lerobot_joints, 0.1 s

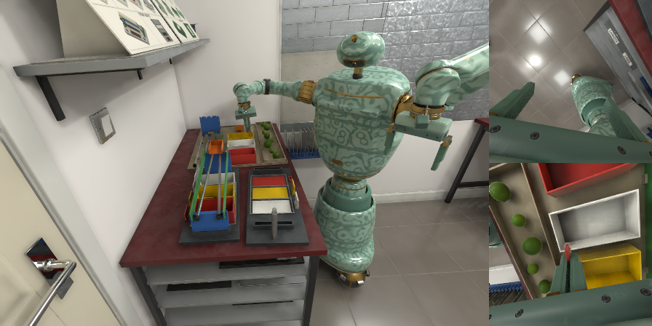R joints 130 95 -110 121 -123 120 -66, 358 -431 116, -5 11 -99, 79 -60 -11, 3. L joints 13 139 8 123 160 -84 52, 384 331 250, 1 0 -100, 0 -100 0, 110. Torso joints 237. Base. Camera 1091 498 592, -52 -70 -50, -78 62 -6
{"right_j1.pos": 130.2, "right_j2.pos": 95.4, "right_j3.pos": -110.4, "right_j4.pos": 121.4, "right_j5.pos": -122.6, "right_j6.pos": 120.4, "right_j7.pos": -66.3, "right_grip.pos": 2, "left_j1.pos": 12.6, "left_j2.pos": 138.6, "left_j3.pos": 8.1, "left_j4.pos": 122.6, "left_j5.pos": 160.1, "left_j6.pos": -83.7, "left_j7.pos": 52.3, "left_grip.pos": 100, "t1.pos": 236.9, "forward.pos": 0.0, "left.pos": 0.0, "turn_left.pos": 0.0}

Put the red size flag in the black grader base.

{"right_j1.pos": 127.9, "right_j2.pos": 86.4, "right_j3.pos": -111.3, "right_j4.pos": 124.3, "right_j5.pos": -111.9, "right_j6.pos": 109.7, "right_j7.pos": -49.6, "right_grip.pos": 0, "left_j1.pos": 12.5, "left_j2.pos": 138.6, "left_j3.pos": 8.1, "left_j4.pos": 122.6, "left_j5.pos": 160.1, "left_j6.pos": -83.7, "left_j7.pos": 52.3, "left_grip.pos": 100, "t1.pos": 237.0, "forward.pos": 0.0, "left.pos": -0.1, "turn_left.pos": 0.0}
